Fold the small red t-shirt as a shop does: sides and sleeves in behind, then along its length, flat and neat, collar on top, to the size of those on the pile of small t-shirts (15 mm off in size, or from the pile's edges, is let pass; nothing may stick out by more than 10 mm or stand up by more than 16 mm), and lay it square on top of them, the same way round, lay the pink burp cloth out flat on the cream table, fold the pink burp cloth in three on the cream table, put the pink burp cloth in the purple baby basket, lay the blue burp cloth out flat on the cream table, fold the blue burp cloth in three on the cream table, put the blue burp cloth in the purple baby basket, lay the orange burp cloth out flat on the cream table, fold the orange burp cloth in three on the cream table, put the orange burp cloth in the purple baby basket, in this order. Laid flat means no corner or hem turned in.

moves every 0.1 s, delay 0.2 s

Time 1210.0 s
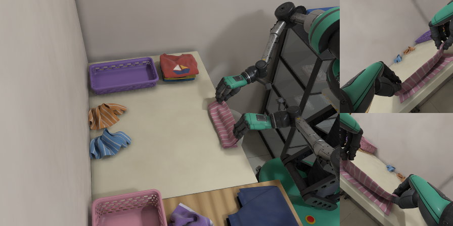C544 R558738515451584478423446465000t513539625i519552626m504552626r487547621l472549610e639683607 L567737470446584501584554498000t515462625i521450626m504451626r487453622l473451609e628684389

R483492497504500490500 L482491496500500489500e495483500
R483494496504500490500 L482492497500500489500e495486502
R482495496504501490500 L482494497499500489500e495488503
R482494496504500490500 L482494497500500490500e495488505
R484497497504500490500 L483497497500500491500
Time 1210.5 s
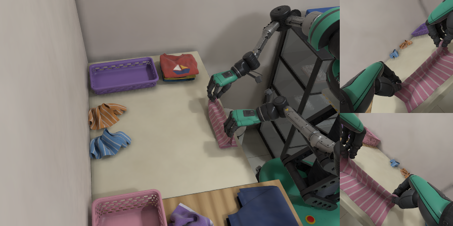C544 R549733513467593485415463461000t513539625i519552626m504552626r487547621l472549610e632686603 L558733468464593501593536498000t515461625i521449626m504451626r487453622l473451609e626677388

R486498497503500492500 L485497497500500492500
R487499497502500494500 L486498497500500494500
R488499498502500496500 L488499498500500496500
R490500498502500496500 L489500498500500496500
R491500498501500496500 L490500498499500496500t503474489
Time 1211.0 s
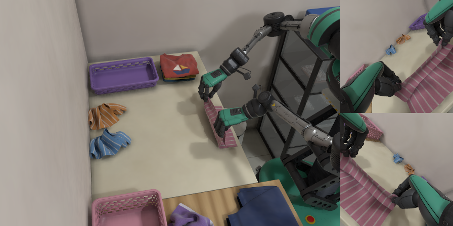C544 R541732512480598491411478459000t513539625i519552626m504552626r487547621l472549610e623689597 L550732467478598501598522498000t515461625i521449626m504451626r487453622l473451609e624672391

R491500498501500497500 L491499498500500497500
R491500498501500497500 L492500498500500497500
R493500498501500497500e492499494 L493500498500500497500
R496500499 L495500500
L498499500
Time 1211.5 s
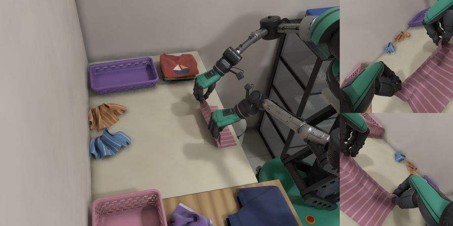C544 R536733510487599493410485458000t513539625i519552626m504552626r487547621l472549610e618692592 L545732466485599500599515498000t515461625i521449626m504451626r487453622l473451609e622671393

hold
hold
hold
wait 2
R502500500500500502500 L504501500500500502500
R503500501499500503500 L508502501500500503500e502499496
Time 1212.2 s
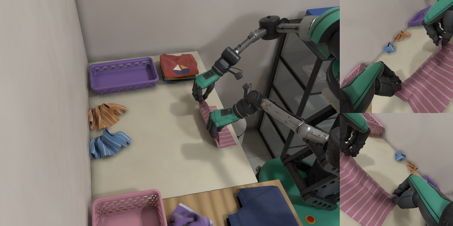C544 R536733510487599494410486458000t513539625i519552626m504552626r487547621l472549610e617691591 L544732466486599501599514498000t515461625i521449626m504451626r487453622l473451609e622671394

R504501501498500504500 L510503501500500504500
R505501501498501505500 L510502501500500505500
R506503501498500505500 L510503501500500505500
R506502501498500505500 L510503501500500505500
R506503501498500505500 L511504502500500506500
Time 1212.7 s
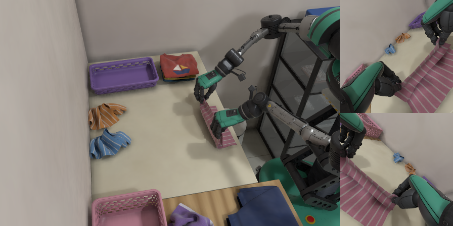C544 R537733510481598491411479459000t513539625i519552626m504552626r487547621l472549610e619691594 L548733466479598501598521498000t515461625i521449626m504451626r487453622l473451609e623672392

R507504501498500506500 L511504502500500506500
R508504502498500507500 L511505501500500507500
R509505503497500507500 L511506501500500508500
R510506503497500508500 L511507502500500508500
R511508503497500508500 L511508502501500508500e503509499
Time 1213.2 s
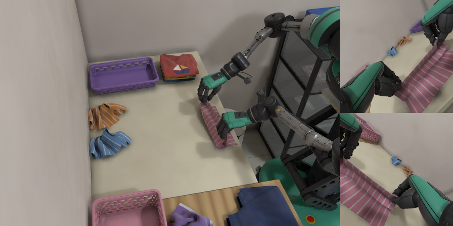C544 R541735511471595487414468460000t513539625i519552626m504552626r487547621l472549610e624691597 L553736467468595501595532498000t515461625i521449626m504451626r487453622l473451609e625676390

R510508503497500508500 L510508501501500509500e503509499
R510508502497500508500 L510508502500500509500
R510509502497500508500 L509509501500500508500
R509509502497500508500 L509509502500500508500
R508508501497500507500 L508508501500500508500
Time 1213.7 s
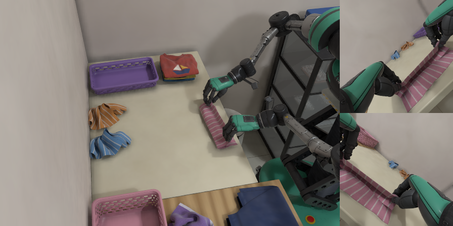C544 R546739512458588481420453463000t513539625i519552626m504552626r487547621l472549610e632692601 L558739468453588501588547498000t515461625i521449626m504451626r487453622l473451609e627681389

R507508501497500507500 L507507501501500507500
R505506501497500506500 L505506501501500506500
R504506501498500504500 L504506501500500504500
R503505500 L504505501500500503500
R503504500500500502500 L503504500500500502500
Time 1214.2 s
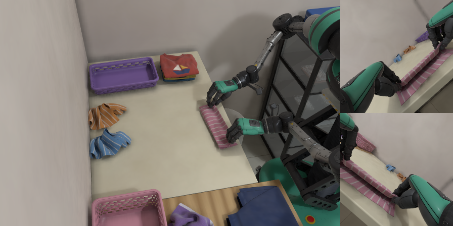C544 R549743513448582476426442466000t513539625i519552626m504552626r487547621l472549610e638695602 L561743469442582502582558498000t515461625i521449626m504451626r487453622l473451609e629687390

R502503501499500502500 L502503500500500502500
R502503501499500502500 L502503500500500502500
R501502501 L502502501500500502500
R501502500500500502500 L501502500
L501501500500500501500
